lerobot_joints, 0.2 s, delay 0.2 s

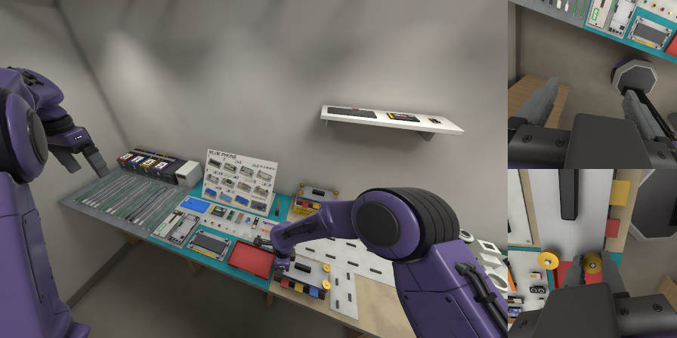R joints 120 -17 24 94 -19 -33 142, 442 -15 74, -1 0 -100, -99 -12 1, 27. L joints 154 6 -53 78 48 -98 -24, 416 568 468, 0 0 -100, 0 -100 0, 94. Torso joints 789. Base. Camera 135 18 765, 78 17 -60, 21 -98 0
{"right_j1.pos": 120.3, "right_j2.pos": -17.2, "right_j3.pos": 24.4, "right_j4.pos": 94.0, "right_j5.pos": -18.6, "right_j6.pos": -33.2, "right_j7.pos": 142.4, "right_grip.pos": 29, "left_j1.pos": 153.5, "left_j2.pos": 6.3, "left_j3.pos": -53.4, "left_j4.pos": 77.7, "left_j5.pos": 47.5, "left_j6.pos": -97.9, "left_j7.pos": -24.4, "left_grip.pos": 100, "t1.pos": 788.8, "forward.pos": 0.0, "left.pos": 0.0, "turn_left.pos": 0.0}

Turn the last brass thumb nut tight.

{"right_j1.pos": 121.8, "right_j2.pos": -20.4, "right_j3.pos": 21.8, "right_j4.pos": 94.1, "right_j5.pos": -9.8, "right_j6.pos": -31.5, "right_j7.pos": 155.4, "right_grip.pos": 44, "left_j1.pos": 153.6, "left_j2.pos": 6.2, "left_j3.pos": -53.4, "left_j4.pos": 77.7, "left_j5.pos": 47.5, "left_j6.pos": -98.0, "left_j7.pos": -24.4, "left_grip.pos": 100, "t1.pos": 788.7, "forward.pos": 0.2, "left.pos": 0.0, "turn_left.pos": 0.0}
